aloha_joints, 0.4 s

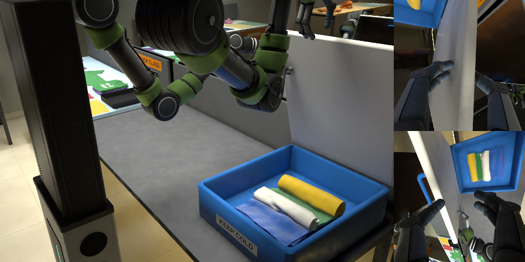R joints -17 48 116 -19 -108 -172, 631 -102 1462, 29 0 -96, -95 11 -29, 55, tips 0 -36 146, 12 35 147, -12 36 147. L joints 0 23 100 21 -49 -138, 742 88 1291, 49 -72 -49, 87 44 22, 23, tips 0 18 145, 12 -18 146, -12 -25 147. Torso joints 818. Base. Camera -266 -772 1644, 51 75 -42, 82 -58 -4
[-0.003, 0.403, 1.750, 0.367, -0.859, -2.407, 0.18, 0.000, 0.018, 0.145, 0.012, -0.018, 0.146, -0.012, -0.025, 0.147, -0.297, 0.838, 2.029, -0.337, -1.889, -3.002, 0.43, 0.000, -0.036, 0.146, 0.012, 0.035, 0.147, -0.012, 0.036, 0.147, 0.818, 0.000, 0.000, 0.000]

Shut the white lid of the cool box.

[-0.002, 0.238, 1.874, 0.434, -0.710, -2.494, 0.06, 0.000, 0.013, 0.143, 0.012, -0.016, 0.145, -0.012, -0.019, 0.146, -0.297, 0.838, 2.025, -0.336, -1.886, -3.001, 0.44, 0.000, -0.037, 0.146, 0.012, 0.036, 0.147, -0.012, 0.035, 0.147, 0.818, 0.000, 0.000, 0.000]
